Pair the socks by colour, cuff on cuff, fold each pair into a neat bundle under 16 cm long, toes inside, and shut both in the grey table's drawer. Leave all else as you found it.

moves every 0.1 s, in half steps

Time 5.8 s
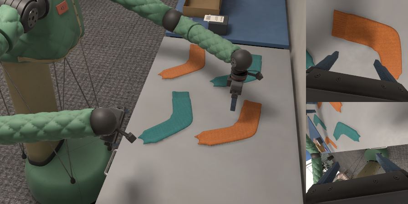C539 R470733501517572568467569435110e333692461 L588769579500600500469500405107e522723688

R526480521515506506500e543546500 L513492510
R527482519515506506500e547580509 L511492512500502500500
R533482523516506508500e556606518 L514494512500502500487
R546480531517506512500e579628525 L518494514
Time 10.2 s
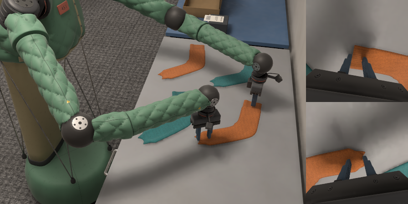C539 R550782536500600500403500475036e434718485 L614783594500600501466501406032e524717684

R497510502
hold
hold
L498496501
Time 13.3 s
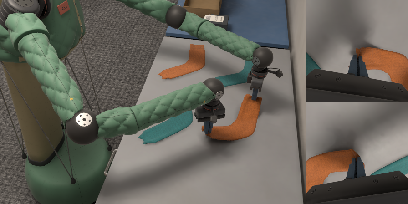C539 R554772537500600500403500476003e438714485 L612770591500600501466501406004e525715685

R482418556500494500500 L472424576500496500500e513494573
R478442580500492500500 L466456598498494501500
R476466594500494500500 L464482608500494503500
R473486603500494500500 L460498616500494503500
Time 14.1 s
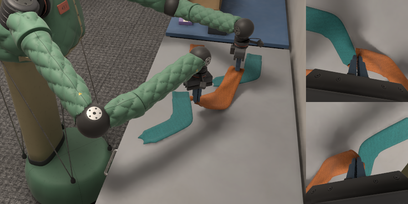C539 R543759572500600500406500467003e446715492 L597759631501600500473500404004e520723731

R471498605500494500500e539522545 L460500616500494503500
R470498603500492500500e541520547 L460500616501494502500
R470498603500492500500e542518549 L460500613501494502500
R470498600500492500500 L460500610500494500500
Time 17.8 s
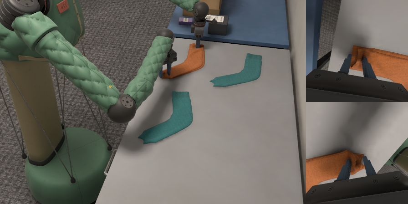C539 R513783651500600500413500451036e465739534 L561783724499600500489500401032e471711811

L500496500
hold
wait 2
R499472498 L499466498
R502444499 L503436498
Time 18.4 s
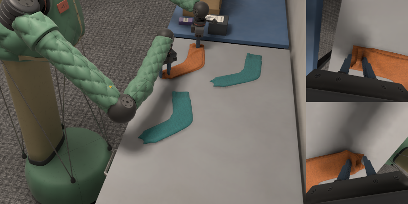C539 R512782651500600500413500451036e465739534 L561782724499600500489500401032e471711811

R513422498500502500500e528468507 L520412490500502497500
R527420492498506501500e533462507 L537414482502506499500
R552430486500508500500e533460510 L565430471500506500500e558514451
R572450483500508500500 L585458463500506500500
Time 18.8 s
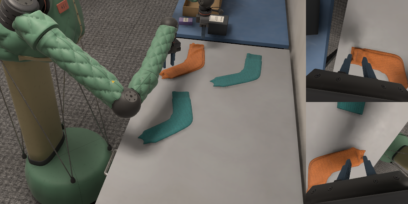C539 R517768650500600500411500454036e471732535 L567767722500600500487500401032e478709808

R584474479500506500500 L594482459500506500500
R591486478500506500500 L599492458502506499500
R592494478500506500500 L597496456502506499500
R590494480499506498500e528474524 L596494458500506497500
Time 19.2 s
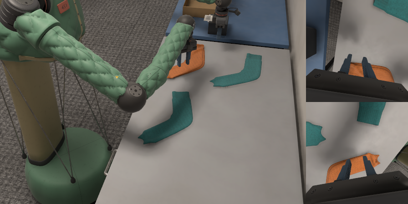C539 R538764646499600500409499458036e475727538 L590764713500600500482500402032e492715792

R589496478499506498500e528472527 L596494458500506497500
R590496477500508497500e527476529 L597496459500506497500
R594494479502508499500e528476537 L600496457502508499500
R592496478502506499500e530476540 L599498458502508499500
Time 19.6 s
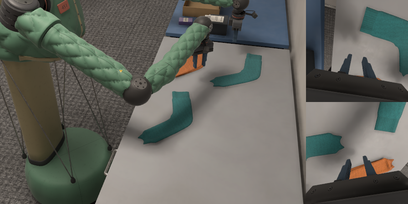C539 R557764642499600500407499463036e480721542 L611764705500600500478500403032e505716775

R590496480499506498500 L599496458500506497500
R583498480499506498500 L593496460500506497500
R568496484500506497500 L579496468500506497500
R553496487500506497500 L561496474500506497500
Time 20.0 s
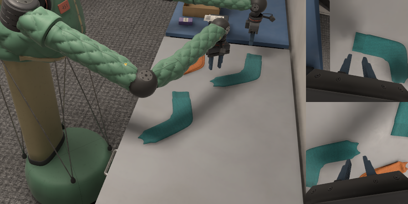C539 R574764638499600500406499467036e485717549 L630764697500600500473500404032e517713756

R531494491 L534496485
R510494497500502500500
L498496501
hold
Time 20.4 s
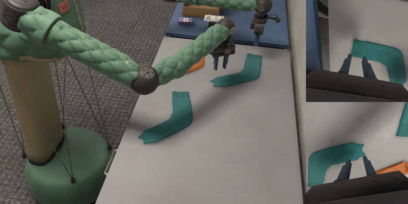C539 R579764637499600500405499469036e486716551 L635763695501600500472500404032e519712751

R496502498 L497500500500500500500
R495522496 L498522501e509500473
R492544496500500497500 L501544504
R492562496e492526513 L503562508
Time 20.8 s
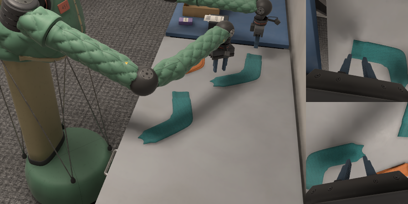C539 R578768637500600500405500469036e485718551 L636768695501600500471500404032e520712750

R492568496502498499500e492526516 L502568506
R493564498e494524519 L501564504500500500500
R494550499 L498550501
R496536498 L496536501
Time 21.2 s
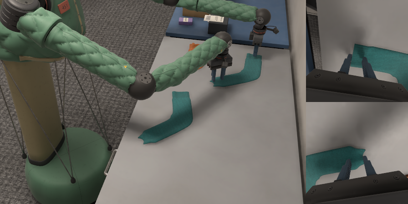C539 R578781637500600500405500468036e483723551 L636782697500600500471500404032e519717747

R497524500499500498488 L496520498500500500490
R504510502 L495506494
R511502504500500500490 L493504488500500500490
R515502504500500500490 L494504485500500500490
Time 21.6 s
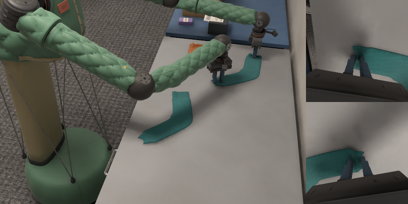C539 R578784637501600500405501468024e483724553 L636784696500600500471500404016e519718746

R515502504500500500490 L494504485500500500492
R511502502500500500490 L495504486500500500494
R508502501500500500490 L494504489
R503502500500500500493 L494504492
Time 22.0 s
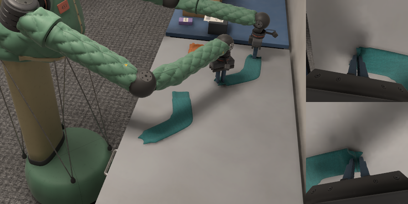C539 R581784638501600500405501468015e484723556 L635784694500600500471500404005e519718745

R500502500500500500492
R499502498501500502494
hold
R496502498500500500495
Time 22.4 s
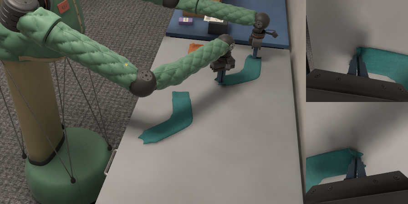C539 R582784638500600501405501468004e484723556 L635784693500600500471500404005e519718745

hold
hold
hold
hold
R496480498 L495480496
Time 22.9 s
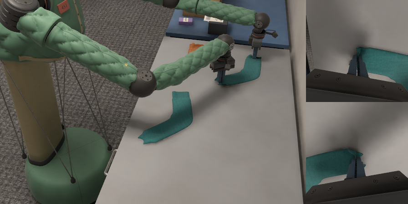C539 R582784638501600500405501468002e484723556 L635784693500600500471500404005e519718745

R496454498 L495452496
R494422495e515468496 L492418493
R486402488e515460486 L484400489
R470402467500498500500 L465404474500496500500
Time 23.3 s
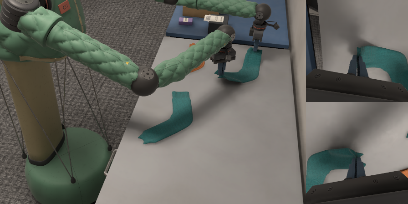C539 R580769636501600500405501468002e486718552 L633769691500600500472500404004e519715749

R453416448500494500500 L445416454500494500500
R441450429501492502500 L427448440500494500500
R433472418501492502500e461502419 L417472430500492500500e494518499
R426492413500494503500e453508415 L410494425501492502500e492524493
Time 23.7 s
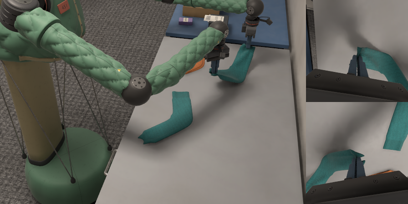C539 R568760622501600500407501463002e480716535 L619760679501600500477500403004e517716754

R426496413498492501500e448508419 L413496425501492502500e493526488
R425500414498492501500e445510421 L412500426498492501500e492530483
R424498412501492502500e438508419 L409498426498492501500
R425498414501492502500e436506423 L410498428500492500500
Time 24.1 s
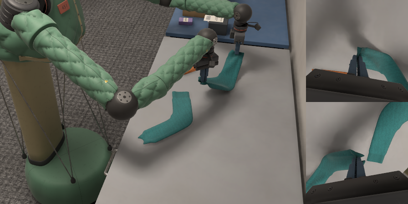C539 R554759604501600501409501458002e467717516 L601760664501600500482500402004e514721755

R425498411500492500500e435504424 L409498423501492502500
R424500412498492501500e432500426 L411498422498492501500
R425500414500494503500e430498430 L412498426498494501500
R426498413501494502500e425496431 L411498429500494500500
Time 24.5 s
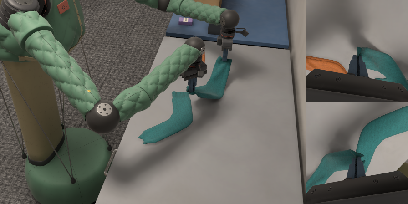C539 R539760586501600500411501453002e452717499 L584759648501600500487500401004e512726751

R425498414500492500500e423492431 L410498425501492502500e505516464
R426498416500492500500e420488435 L410498425501492502500e512500466
R426498413498492501500e417484437 L410496425500492500500e513498465
R428500414501492502500e415484441 L413498428500492500500e516492465
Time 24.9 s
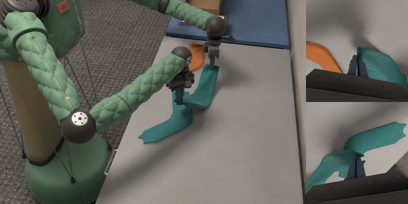C539 R524760568501600500414501448002e435714483 L566760633501600500493500400004e513728746

R425500414500492500500 L412500426498492501500e516498458
R426504416500494500500 L414502430498494501500e511506452
R426510416498494501500 L411512429498494501500e514500452
R434518422498494501500 L419518433500494500500e513500450
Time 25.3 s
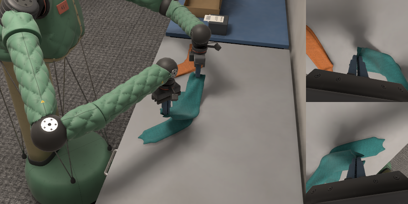C539 R510762550501600500417501445002e414709471 L548761617501600500498500400004e516727739

R438524429498494501500 L427524440500494500500e504514449
R449526443 L437528453
R459522456 L452524463
R476512478 L474514482
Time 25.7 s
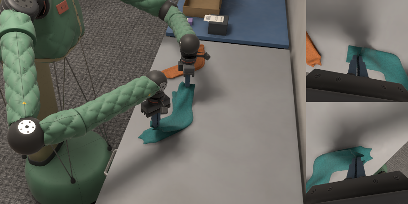C539 R500767539501600500418501443002e399705464 L537767607500600500499500400004e516731731

L492502496
R500498503
hold
hold
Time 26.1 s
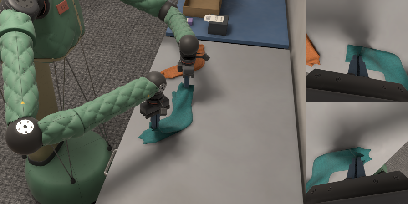C539 R500767538500600500418500443002e398705464 L537767607500600500499500400004e516732730

hold
R498496504
R499496506 L501498504
hold
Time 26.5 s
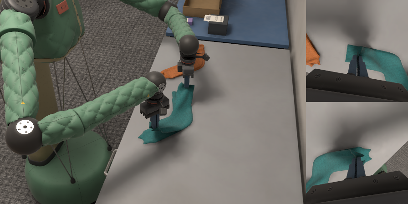C539 R500767538500600500418500443002e398705464 L537767607500600500499500400004e516731730

hold
hold
hold
R492520503 L490520507
R485544506 L481542512
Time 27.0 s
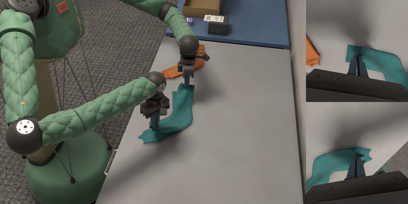C539 R500768539501600500418500443002e398706464 L536768608500600500499500400004e515732731

R480558510 L476558515
R480554510500500500500 L478552511
R480550510 L480550513
R483538508500500500516 L483538510498500501511
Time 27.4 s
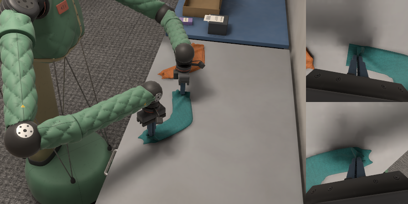C539 R496780540500600500418500443002e395710465 L532780610500600500499500400004e511737734

R481520502 L491522514
R480504493500500500534 L497506520500500500522
R482496489 L500498523
R483498490 L499498518
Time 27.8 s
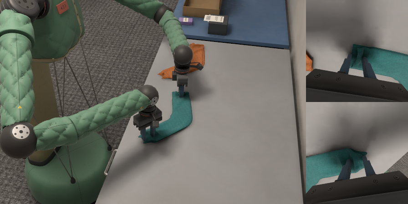C539 R492783539500600500418500443036e392710464 L531783613500600500499500400032e509739737

L498498511
hold
hold
hold
R498496501
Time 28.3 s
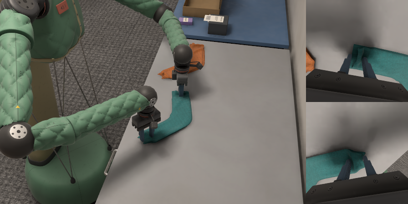C539 R491783538500600501418500443036e391710464 L531783614500600500499500400032e509739738

R500492503 L500484503500502500500e509490496
R501482504 L498456504500508500500e516478495
R502472506 L497430512500520500500e522466503
R505464506e517490500 L491414527500538500500e523454517
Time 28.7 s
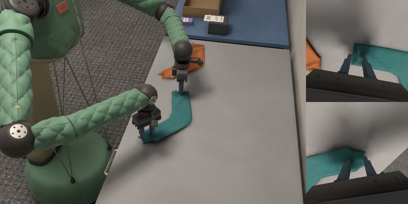C539 R492781538500600500418500443036e391709464 L531776615500600500493500400032e512734739

R506462508500500500504 L483422550500550500505
R507456510 L474440575500558500500
R506458511500500500510 L467464595500558500513
R506456508 L464484602500556500500
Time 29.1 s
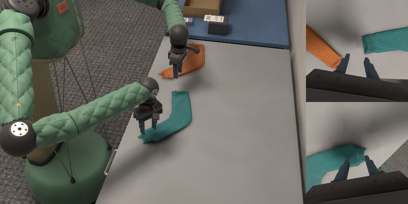C539 R493773540500600501418500443046e393706463 L526764628501600500456500410045e512725753

R506460508500500500507 L464494602501556502508
R505464506 L465498597501556502500
R504468505498500501503 L469500591501556502503
R504472505 L474500578500556500500
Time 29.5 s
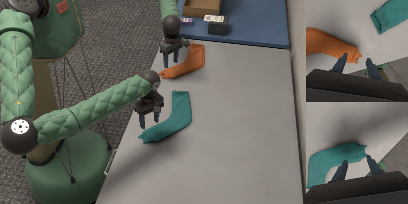C539 R494766541500600500418500443056e395705463 L519763648500600500424500434056e506717773

R504478505 L481498554500546500500
L491496527500526500500
L498498507
hold
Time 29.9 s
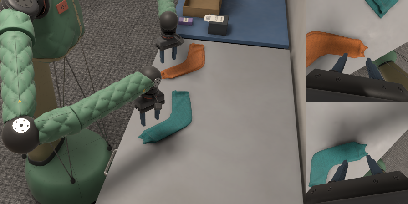C539 R495763541500600500418500443056e396704463 L517763655500600500412500452056e502714780

hold
hold
R493518498500498497500 L494520499502498499500e504506492
R489542496502496496500 L490544497503496498500
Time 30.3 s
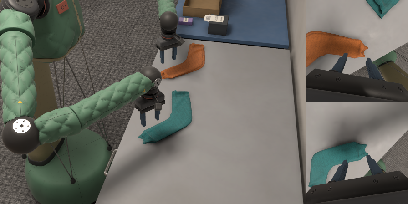C539 R495765541500600500418500443056e395705463 L517765655501600500413501451056e502714780

R487564492504494495500 L489564496502494496500
R490566493504496495500e484516502 L491568494502494496500
R494562495502496493500e490514503 L492562496502496496500
R496552498 L494552499502496496500
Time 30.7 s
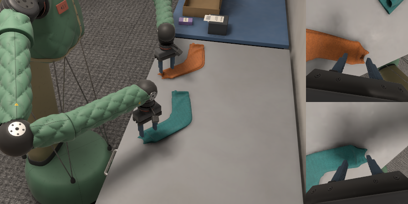C539 R493778539504600502420504440056e391707463 L515778654503600502414504448056e501720778

R498536501500498497500 L498538501
R500522503502498499481 L500526503499500498481
R507510510 L509510508
R514502515500500500462 L518502514500500500490
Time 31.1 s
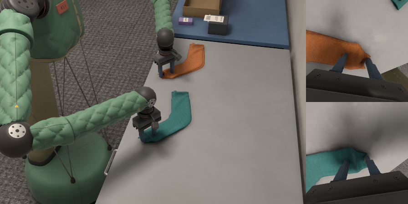C539 R493784540505600504421506439038e390709464 L515784654504600502415505448051e500722778

R520500517 L522502516500500500490
R519500516498500501491 L522502516500500500490
R516500515500500500491 L518502514500500500490
R512500513500500500495 L514502509500500500490
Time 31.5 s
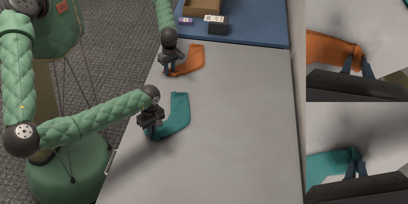C539 R497784543505600503421506439009e395712466 L520784657504600502415505448032e499721780

R508500507500500500495 L508502507500500500490
L501502504500500500490
L500502503500500500490
L497502502501500502490
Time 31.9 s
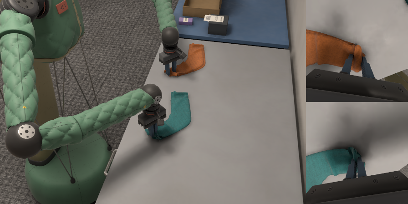C539 R498784543505600503421506439005e396712466 L521784657504600502415505448026e499720780

L497502502501500502490
L498502501500500500490
L497502500500500500492
L496502501500500500494
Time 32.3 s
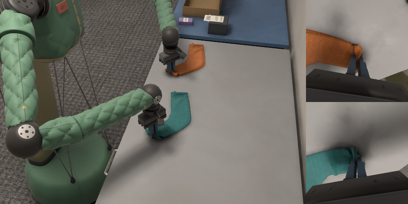C539 R498784543505600503421506439005e396712466 L521784657505600503415505447008e499720780

hold
hold
hold
R505472514498492501500 L504474512498492501500
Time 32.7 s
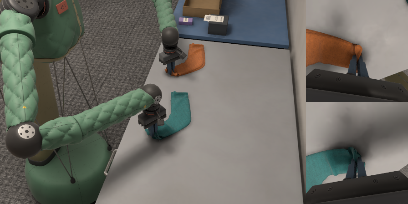C539 R498784544505600503421506439005e396712466 L521784657505600503415506447005e499720780

R512442526498484501500 L513444523498482501490
R520418540497474500500 L523420538498472501500
R523414548497466500500e561482511 L528414547498466501500e498454534
R529414558498462501500 L535414556498464501500
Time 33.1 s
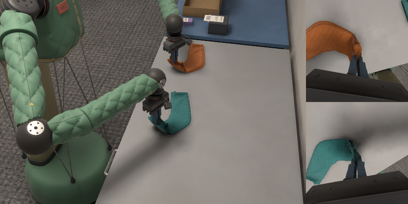C539 R503768551504600502435504425005e404710467 L526768665503600502428504431005e498713786

R534424565498462501500 L540424563498464501500
R540442575498462501500 L549442571498462501500
R544462582498464501500 L552462576498462501500
R548484587498462501500 L554484582498462501500
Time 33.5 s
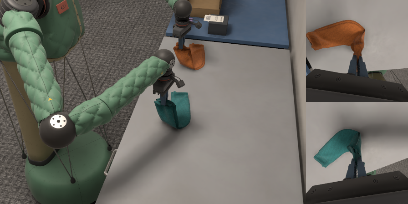C539 R511758567502600502456503410005e421709473 L536758680501600502448502415005e493704796

R548504587498462501500e598516556 L556504583498462501500
R545526586497462500500e590520560 L554524582498462501500
R543540580499464498500e579526561 L551540577497462500500
R537554572500464500500e567528559 L546552571499462498500
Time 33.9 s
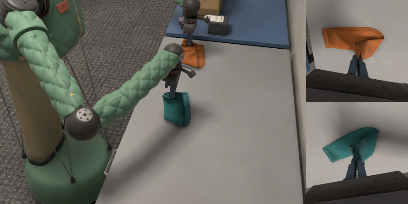C539 R521764585501600501482502402005e438713485 L547765697500600500472500404005e485700805

R536560568498462501500 L545560566500462500500
R532562559497466500500 L538562557500468500500
R527562549499474498500 L532562546499474498500
R516552531502486499500 L519552528499486498500
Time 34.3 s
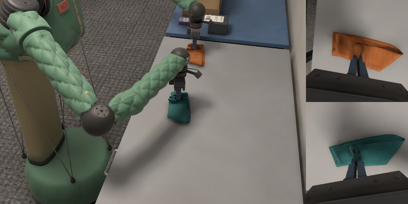C539 R527778597500600500503500400005e449718496 L555778708500600500493500400005e481701808

R506540518502494499510 L509540516500494500510
R499518508500500500506 L502516509500500500506
R499500508500500500513 L500498507500500500517
R499492508 L499492508
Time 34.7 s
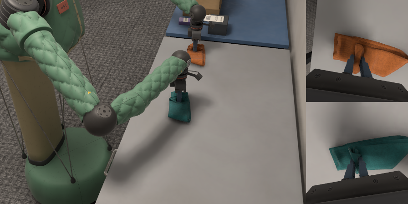C539 R528781599500600500504500400013e450721499 L556781710499600500494500400022e480702809

R498492507 L499494506
hold
hold
R499498498 L497496500
hold
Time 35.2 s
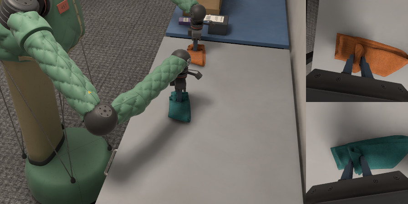C539 R528781600500600500504501400022e450721499 L556781711499600500494500400022e479702809

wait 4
R498498497 L498496497
hold
hold
hold
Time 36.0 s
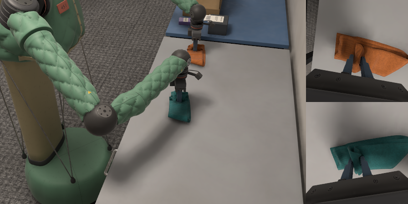C539 R528781599500600501504501400022e450721499 L556781711499600500494500400022e480702809

R496470498 L496470498e509492496
R498442497499500498503 L496440495502500499504e512480499
R499418486 L496416485
R497420470500500500513 L494420469500500500514
